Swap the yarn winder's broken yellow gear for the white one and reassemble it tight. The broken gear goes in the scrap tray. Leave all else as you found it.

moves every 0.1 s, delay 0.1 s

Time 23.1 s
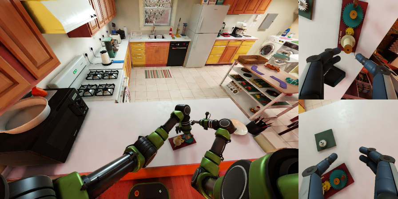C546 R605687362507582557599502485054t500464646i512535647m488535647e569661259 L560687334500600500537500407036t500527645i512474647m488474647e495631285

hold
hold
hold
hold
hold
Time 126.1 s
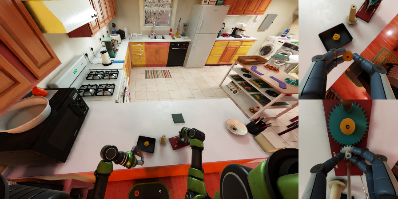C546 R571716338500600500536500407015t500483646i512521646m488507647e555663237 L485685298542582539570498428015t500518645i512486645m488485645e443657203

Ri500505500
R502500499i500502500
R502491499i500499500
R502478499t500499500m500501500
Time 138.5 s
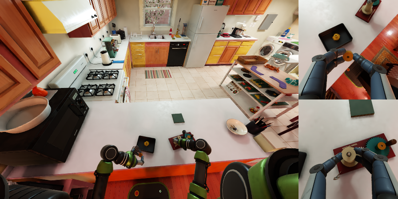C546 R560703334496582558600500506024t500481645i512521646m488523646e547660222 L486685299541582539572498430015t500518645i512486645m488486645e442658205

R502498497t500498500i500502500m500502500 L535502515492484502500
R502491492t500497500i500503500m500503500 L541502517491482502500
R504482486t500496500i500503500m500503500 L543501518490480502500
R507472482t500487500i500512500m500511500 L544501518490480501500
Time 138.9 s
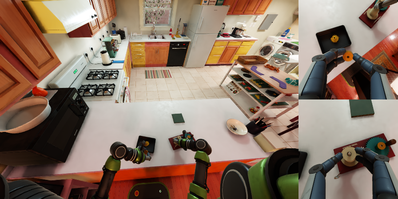C546 R560701332496582558600500507030t500478645i512525647m488526647e546660220 L497686305532587538584493445015t500518645i512486645m488486645e438661215

R513467483500501500500t500486500i500515500 L544500518490480501500
R523469495500503500500i500509500 L544501518490480501500
R533475510500505500500i500503500 L544501519490479502500
R542482526500506501500 L545502519490479502500
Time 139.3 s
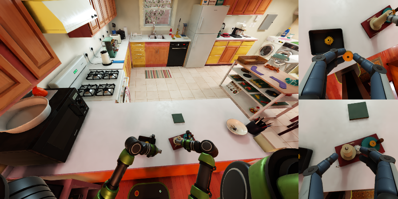C546 R565690329497581558600500504055t500464645i512537647m488535647e545660223 L512686312521592533594490469015t500518645i512486645m488486645e443663230

R548487535499507501500t500499500 L545502520490479502500
R551489539500507501500 L544501519490480501500
R551489539500507500500 L544500518490480501500
R550489539500507500500 L543501518490480501500
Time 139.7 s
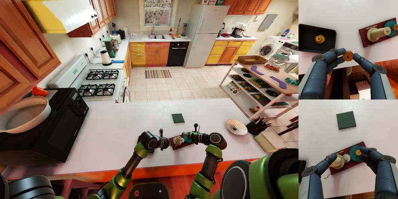C546 R580685341501582558600501496056t500463645i512537647m488536647e554663239 L527687318511596525599490495015t500518645i512486645m488486645e453663243

R549488538500508500500 L543501518490480501500
R547489537500508501500 L542501519490480502500
R544490535500507501500 L543501519490479502500
R537492528500505500500 L543501519490479502500
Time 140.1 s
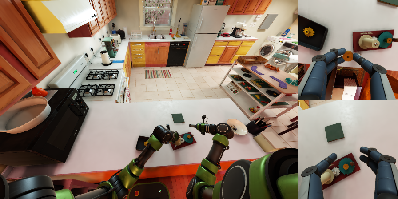C546 R597681355505582557599502487056t500463645i512537647m488536647e566662254 L541687325504599515598493520015t500518645i512486645m488486645e467659255

R529494521501504500500 L542502518491480501500
R517497511 L539502517492482501500
R508499504 L534504515493484501500
L525508510495489501500
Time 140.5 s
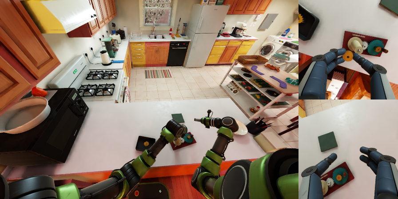C546 R605679362508582557599503483056t500463645i512537647m488536647e570660259 L554688332500600504590498543015t500518645i512486645m488486645e480652264

L516512507
L509511502499498500500
hold
hold
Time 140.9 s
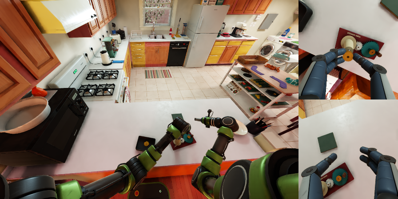C546 R605679362508582557599502483056t500463645i512537647m488536647e570660260 L560691334499600500587501550015t500518645i512486645m488486645e483649267

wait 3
L501501499
hold
hold
L501502499
L500503499
L500505500
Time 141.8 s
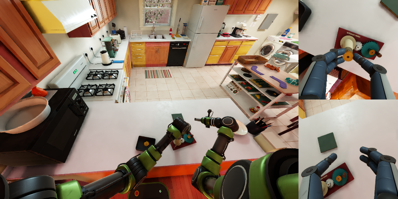C546 R605679362508582557599502483056t500463645i512537647m488536647e570660260 L560691334500600500587500550015t500518645i512486645m488486645e483649267

L500506500
L501507499
L501507499
L501507499
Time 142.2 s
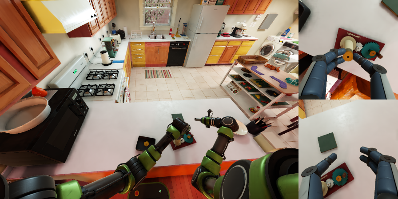C546 R605679362508582557599502483056t500463645i512537647m488536647e570660260 L560693335500600500587500550015t500518645i512486645m488486645e483649267

L501506499
L501505499
hold
hold
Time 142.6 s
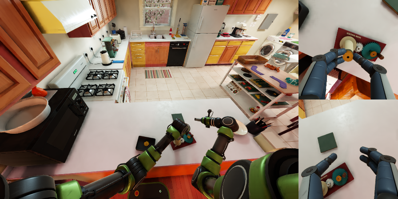C546 R605679362508582557599502483056t500463645i512537647m488536647e570660260 L560695335500600500587500550015t500518645i512486645m488485645e483649267

L501502499500508500500
L501502499500518500500
L500502499500536500500
L500502499500551500500
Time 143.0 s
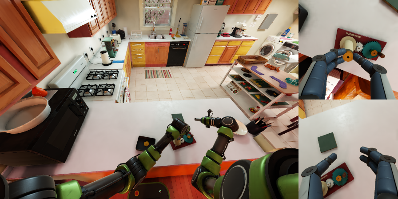C546 R605679362508582557599502483056t500463645i512537647m488536647e570660260 L560695335500600500592500539015t500518645i512487645m488486645e483649268

L501501499500562500500t500489496i500506498m500506498
L501501499500565500500
L501501500499567500500
L501501500499567500500
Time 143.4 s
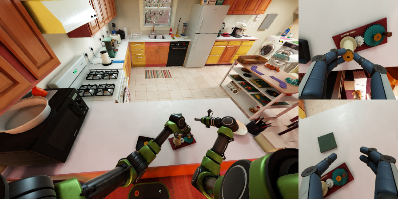C546 R605679362508582557599502483056t500463645i512537647m488536647e570660260 L560695335499600501595501469015t500519645i512487645m488486645e487643277

L501501500499567500500
L501501499499566500500
L501501500499566500500
L501501499499563500500
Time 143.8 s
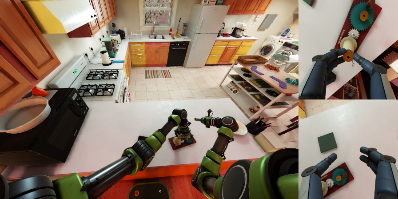C546 R605679362508582557599502483056t500463645i512537647m488536647e570660260 L560695335500600501544501410015t500519645i512487645m488486645e497629287

L500501499499545500500
hold
L500501499
hold
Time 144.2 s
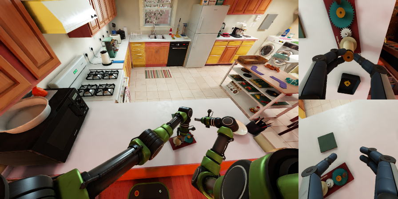C546 R605679362508582557599502483056t500463645i512537647m488536647e570660260 L560695335500600500497500400015t500519645i512487645m488486645e503619291

hold
L500500498500498501500t500491497i500504499m500504499
L500499498500494501500t500497500i500501500m500501500
L501500498500477500500t500501500i500499500m500499500
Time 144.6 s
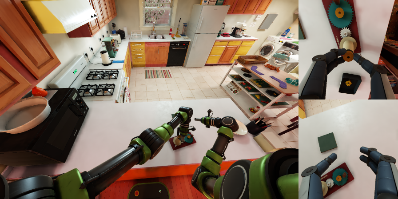C546 R605679362508582557599502483056t500463645i512537647m488536647e570660260 L560695335500600500498500400016t500519645i512487645m488486645e503619291

L501500498501460500500t500502500i500498500m500498500
L500500498501448500500t500503500i500497500m500497500
L501500498500444500500t500503500i500496500m500497500
L501500498500442499500
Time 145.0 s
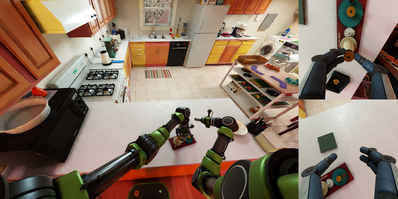C546 R605679362508582557599502483056t500463645i512537647m488536647e570660259 L560694334499600501543501410022t500522645i512484645m488483645e494633284

L502501498500442499500
L501501498500442499500i500496501m500497501
L501501499500443500500i500495501m500496501
L501501499500443500500m500496501
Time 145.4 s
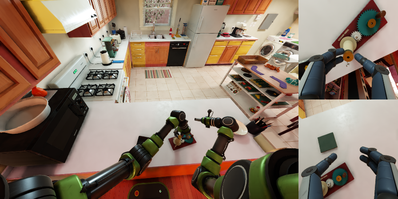C546 R605679362508582557599502483056t500463645i512537647m488536647e570660260 L560694335500600500591500459026t500524645i512481646m488481646e486644276

L502501499500443500500
L502501498500442500500t500501500i500498500m500498500
L502500498501446499500
L502500498501462499500m500499500
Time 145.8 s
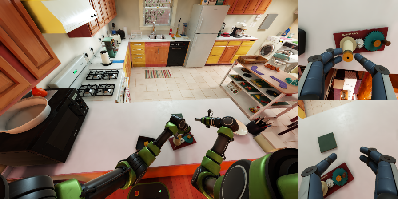C546 R605679362508582557599502483056t500463645i512537647m488536647e570660260 L560694335499600500596501527030t500524645i512477646m488477646e483649268

hold
L501501499500494500500
hold
hold
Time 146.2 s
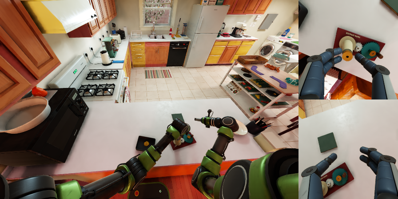C546 R605679362508582557599502483056t500463645i512537647m488536647e570660260 L560694335501600500587499550031t500525645i512477646m488477646e483649267

L501501499500501501500t500496500i500503500m500503500
L501501498500502501500i500504500m500504500
L502501498500506500500t500496500
L502501498500512500500t500496500i500504500m500504500
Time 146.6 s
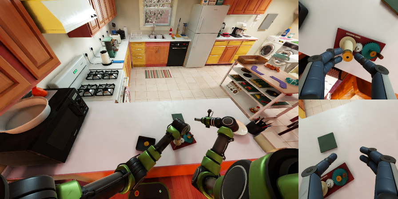C546 R605679362508582557599502483056t500463645i512537647m488536647e570660260 L560694335500600500588500548025t500522645i512480646m488480646e483649267

L501501499500529500500t500496500i500504500m500504500
L501501499500548501500t500498499i500501500m500501500
L501501499500561500500t500493498i500504499m500504499
L501500499500567500500t500488495i500508497m500508497
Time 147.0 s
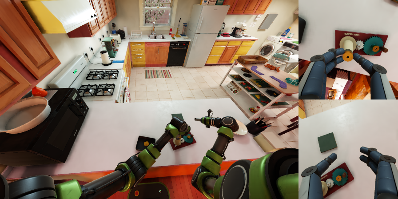C546 R605679362508582557599502483056t500463645i512537647m488536647e570660260 L560695335499600500599501511019t500519645i512483646m488483646e484647272

L501500498500568499500t500487495i500508497m500509497
L501500498499568499500t500487495
L500500499499567500500t500487495i500507498m500509497
L500499499499567500500
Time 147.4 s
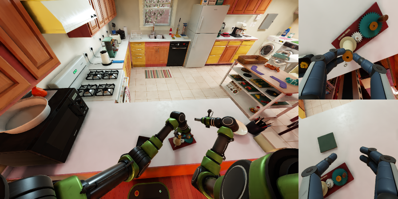C546 R605679362508582557599502483056t500463645i512537647m488536647e570660260 L560695334500600501577501436015t500517644i512485645m488484646e491637281

L500499499500568500500
L500499499499564501500
L499499498499545501500
L499499498499523501500
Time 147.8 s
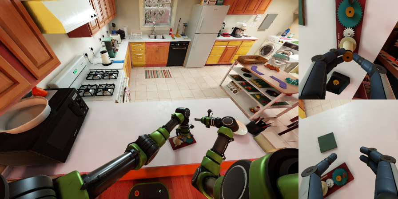C546 R605679362508582557599502483056t500463645i512537647m488536647e570660260 L560695334500600500508500400015t500517644i512486645m488484646e502621290

hold
Lt500489496i500506498m500508497
Lt500488496i500507498m500509497
L500499499t500490497i500506498m500507498
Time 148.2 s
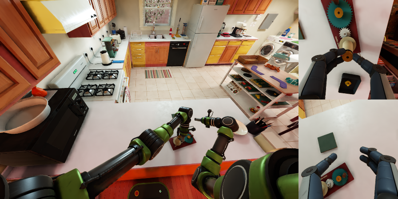C546 R605679362508582557599502483056t500463645i512537647m488536647e570660259 L560695334500600499496499400015t500517644i512485645m488484646e503620290

L500499499501498501500t500497499i500502499m500502499
L500500499501494500500t500501500i500499500m500499500
L500500499501478500500t500502500i500498500m500498500
L500500499500460500500t500503499i500496500m500497500
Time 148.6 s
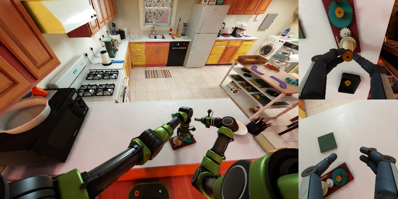C546 R605679362508582557599502483056t500463645i512537647m488536647e570660260 L560695334500600500501500400018t500519645i512485646m488483646e501622289

L500501499500448500500t500503499i500496500m500496500
L501501499500443500500
L502501498500443500500
L502501498500442500500
